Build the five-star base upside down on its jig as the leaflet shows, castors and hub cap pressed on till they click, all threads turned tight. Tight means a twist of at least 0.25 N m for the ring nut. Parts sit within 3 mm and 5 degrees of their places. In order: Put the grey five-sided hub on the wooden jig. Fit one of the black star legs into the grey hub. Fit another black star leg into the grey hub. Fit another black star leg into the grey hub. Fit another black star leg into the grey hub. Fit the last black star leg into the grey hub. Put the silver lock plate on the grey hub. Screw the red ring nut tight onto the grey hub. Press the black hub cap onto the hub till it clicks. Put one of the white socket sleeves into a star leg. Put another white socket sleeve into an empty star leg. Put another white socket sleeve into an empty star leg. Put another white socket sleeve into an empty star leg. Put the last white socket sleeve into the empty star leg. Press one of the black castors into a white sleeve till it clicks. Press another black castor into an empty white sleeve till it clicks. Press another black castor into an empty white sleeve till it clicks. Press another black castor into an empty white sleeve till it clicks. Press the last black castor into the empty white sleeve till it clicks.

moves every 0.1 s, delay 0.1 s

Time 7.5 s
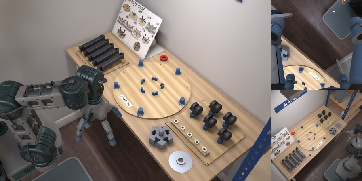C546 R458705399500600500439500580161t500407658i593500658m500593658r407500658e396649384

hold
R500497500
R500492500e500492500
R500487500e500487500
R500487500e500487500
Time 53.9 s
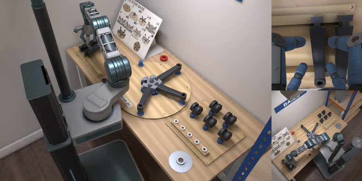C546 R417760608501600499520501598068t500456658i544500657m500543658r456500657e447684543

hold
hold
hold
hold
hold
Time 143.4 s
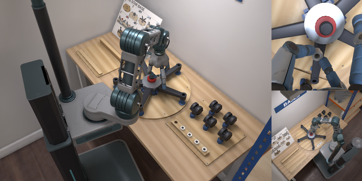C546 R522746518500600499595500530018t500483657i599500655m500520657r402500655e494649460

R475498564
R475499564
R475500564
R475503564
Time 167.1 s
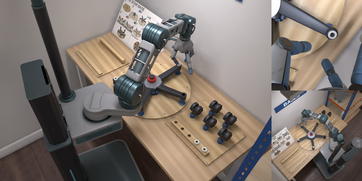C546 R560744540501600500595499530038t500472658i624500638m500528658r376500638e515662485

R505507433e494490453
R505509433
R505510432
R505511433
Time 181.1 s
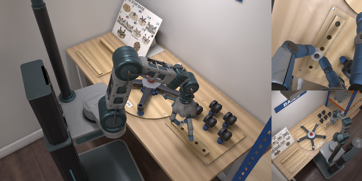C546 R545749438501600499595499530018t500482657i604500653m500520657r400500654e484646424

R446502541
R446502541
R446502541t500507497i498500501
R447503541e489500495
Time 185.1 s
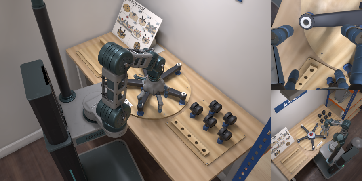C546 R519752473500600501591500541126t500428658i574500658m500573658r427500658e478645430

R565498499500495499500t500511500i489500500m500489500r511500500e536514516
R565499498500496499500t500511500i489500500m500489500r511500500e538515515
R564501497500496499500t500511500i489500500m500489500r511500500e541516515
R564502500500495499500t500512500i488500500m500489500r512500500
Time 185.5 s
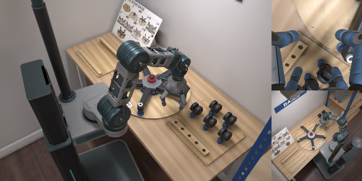C546 R546750472499600500588501548100t500442658i561500658m500560658r440500658e494650437

R556503500500494499500t500511500i488500500m500488500r512500500
R546504499500494498500t500506500i489500500m500490500r506500500
R532506500500495498500t500503500i494500500m500494500r506500500
R520507501500496499500t500504499i495500499m500495499r506500499
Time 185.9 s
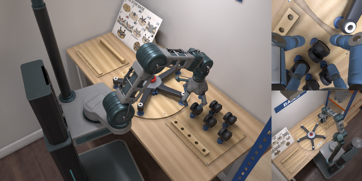C546 R570751472499600500584501555073t500455658i547500658m500547658r452500658e510657443

R509504501t500501500i498500500m500498500r503500500
Ri499500500m500499500
R500500500t500499500
hold
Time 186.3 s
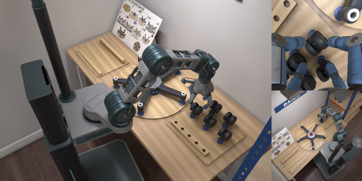C546 R575753472500600500582500558068t500457658i543500658m500544658r456500658e515659444

R500502500
R498509501
R498517501
R499523501
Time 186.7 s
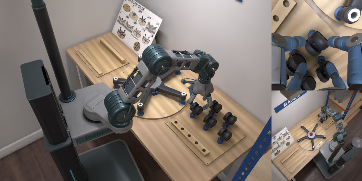C546 R575755472500600500582500558068t500457657i543500658m500544658r456500658e515660444

R499525500
R499523500
R500518500
R501510500
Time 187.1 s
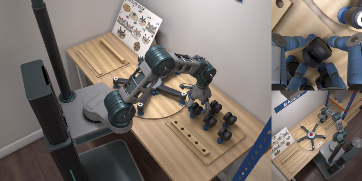C546 R574765472500600500582500558068t500457657i543500658m500544658r456500658e518663446

R500504500
hold
hold
Rt500505500i495500500m500494500r506500500
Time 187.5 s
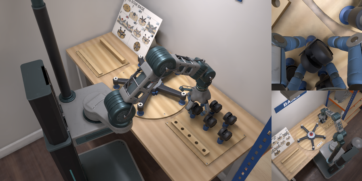C546 R574767472500600500582500558068t500457657i543500658m500544658r456500658e519664446

hold
Rt500505500i494500500m500494500r506500500
Rt500505500i495500500m500494500r506500500
Rt500505500i495500500m500494500r506500500
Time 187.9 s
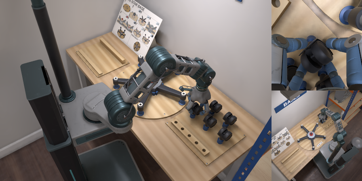C546 R574767472500600500582500558057t500462657i538500658m500538658r462500658e519664446

Rt500505500i495500500m500494500r506500500
Rt500499500i495500500m500498500r506500500
Rt500499500i495500500r501500500
Ri494500500m500500499
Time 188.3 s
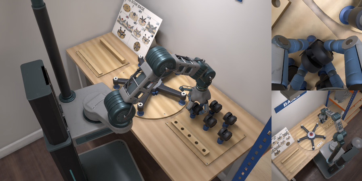C546 R574767472500600500582500558052t500464658i532500658m500534658r467500658e519664446

Rt500510497i487500495m500485495r515500494
Rt500519493i474500488m500472488r529500487
Rt500525489i465500480m500464481r539500479
R500498500m500467482
R500491500i465500479m500471484
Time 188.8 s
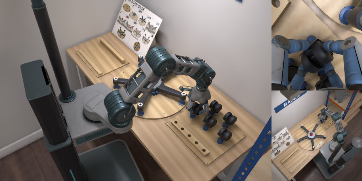C546 R574767472500600501582500558042t500466657i530500658m500527656r469500658e519664446

R500481500499498500500
R499473501499491500500
R497469503499484500500
R493469509500475500500e487492497
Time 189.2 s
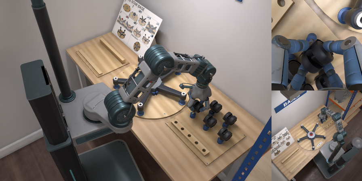C546 R574761472500600500578500562042t500467657i530500657m500528656r469500658e516661445

R487471516500468500500e486493500
R480476525500464501500i465499480r537499479
R475480534500464501500
R468484543499465500500i465499480m501471485r537499479
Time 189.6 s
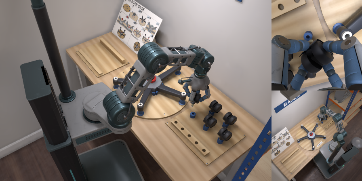C546 R569749478500600500545499589042t500467657i530500657m500528656r469500658e510657445

R462488548500466500500i465499480r537499479
R460492552500468500500i465498480m501471485r537498479
R460496552500469500500i465498480m501471485r537498479
R460498552500468500500i465498480m501471485r537498479
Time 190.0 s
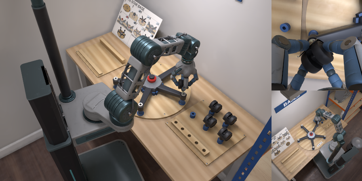C546 R554743498500600500497500600042t500467657i530500657m500528656r469500658e503654452

R460498551500466501500i465498480m501471485r537498479
R461498550500465501500i465498480m501471485r537498479e494505524
R461499551500464500500i465498480m501471485r537498479
R461499550500464500500i465498480m501471485r537498479
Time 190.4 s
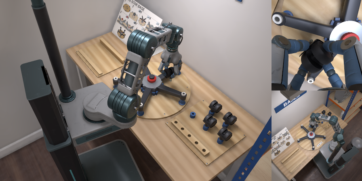C546 R538743520500600500450500586042t500467657i530500657m500528656r469500658e500654463

R461499551500465500500i465497480m501471485r537497479
R461499552501468500500i465497480m501471485r537497479
R459498552501471500500i465497480m501472485r537497479
R459499552500473500500i465497480m501472485r537497479
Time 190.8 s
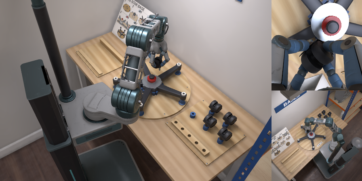C546 R521742541500600500414500551042t500467657i530500657m500528656r469500658e497656476

R460500552500474501500i465497480m501472486r537497479
R462502550501471504500i465497480m501472486r537497479e496517540
R465503546501468506500i465497480m501472486r537497479
R474504534500470506500i465497480m501472486r537497479
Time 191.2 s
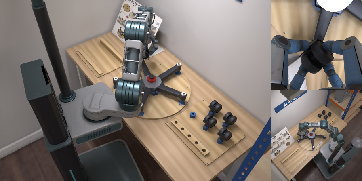C546 R504742563498600499401498512042t500467657i530500657m500528656r469500658e494661494

R483504523500474505500i465497480m501472486r537497479
R492504512500482503500i465497480m501472486r537497479
R497504505500489502500i465496480m501472486r537496479
R499503502i465496480m502472486r537496479
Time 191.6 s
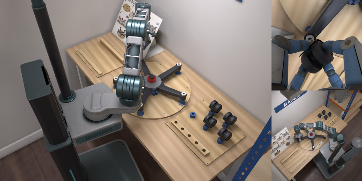C546 R496744574492600497404491474042t500467657i530500657m500528656r469500658e495667506

Rt500524489i465496479m502472486r537496479
Ri465496479m502473486r537496479
Rt500523490i465496480m502473486r537496479
Ri465496480m502473486r537496479
R501503499501500501500i465496480m502473487r537496479
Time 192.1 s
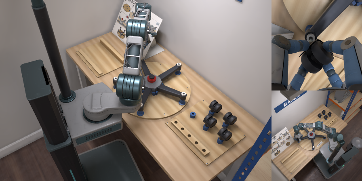C546 R495745575491600496405490471042t500467657i530500657m500528656r469500658e495667507

R502507499501501501500i465496480m502473487r537496479
R502510499i465496480m502473487r537496479
R501511499i465496480m502473487r537496479
R500513500i465496480m502473487r537496479
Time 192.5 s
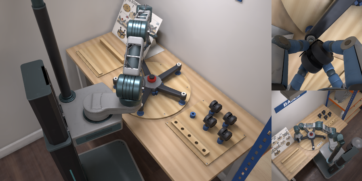C546 R496748575490599497405490471042t500467657i530500657m500528656r469500658e496668507

R500513500i465496480m502473487r537496479
R500512500i465496480m502473487r537496479
R500511499i465496479m502473487r537496479
R500513499i466496480m502473487r537496479
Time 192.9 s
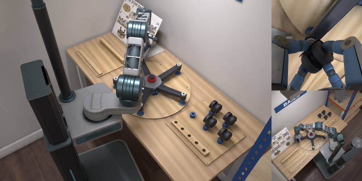C546 R496752575490599498405490471042t500467656i530500657m500528656r469500658e496669507

R501516500i466496480m502474487r537496479
Ri466500481m500469482r536500480
R501515500499500500500
R501510500
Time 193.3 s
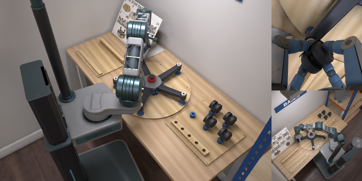C546 R496753575490599498405490471042t500467656i530500657m500528655r469500657e496670508

R501505500
R501500500
R501496500
R501495500
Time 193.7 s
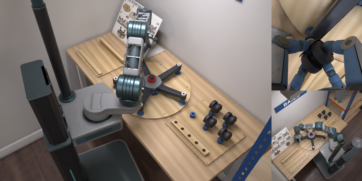C546 R496752575490599497405489471042t500467656i530500657m500528655r469500657e496670508

hold
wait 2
R500498500t500512496i482500492m500483493r519500492
Rt500501500i499500500m500499500r499500500
Rt500498500i502500500m500502500r498500500
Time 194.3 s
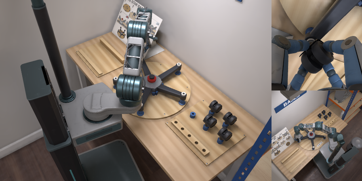C546 R496752575490599497405489471042t500467656i530500657m500528656r469500657e496669507

Rt500496500i504500500m500504500r496500500
Rt500491500i511500500m500512501r489500500
Rt500491501i511500500m500515501r489500500
Rt500495501i508500500m500514501r493500500
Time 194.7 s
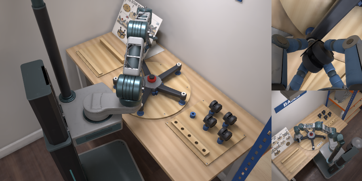C546 R496751575490599497405489471053t500461657i536500657m500533656r463500658e496669507

Rt500499500i503500500m500512500
R500495500501500497500
R500486500502500492500m500499500
R499471498503502491500m500496500e485492487
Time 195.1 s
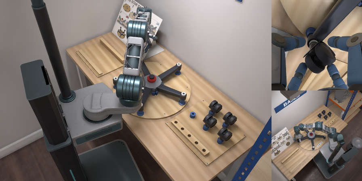C546 R497751575491600498405491471073t500457657i543500658m500548657r456500658e495669507

R500456497502505494500
R512453488500512498500m500497500
R528461475499519500500
R543474461499522500500
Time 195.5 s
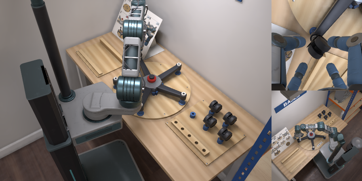C546 R498735573500600501402500479069t500457657i543500658m500544657r456500658e492663501

R550489452500519500500
R551501451500516500500
R551508452499514500500e514498466
R551511453499513500500
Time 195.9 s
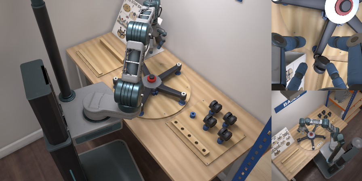C546 R517729555500600501400500507068t500457657i543500658m500543657r456500658e498658485

R551513452500514500500
R550512452500515500500
R550513452500516500500
R551513453499516499500
